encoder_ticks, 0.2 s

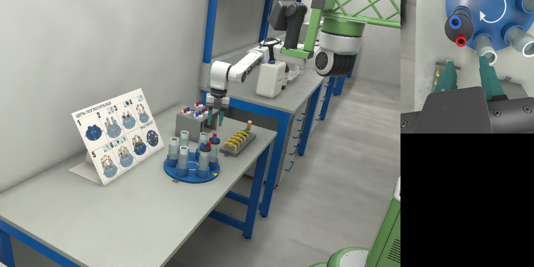R joints 36 85 -106 130 75 -81 -25, 717 144 1008, 0 0 -100, 85 52 0, 36. Torso joints 536. Base. Camera 80 1342 1583, 46 -78 -42, -83 -54 10
2458,3012,840,3528,2906,1123,1758,36,536,0,0,2048

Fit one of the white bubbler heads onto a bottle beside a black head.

2517,3020,849,3483,2925,1132,1712,36,535,0,0,2048
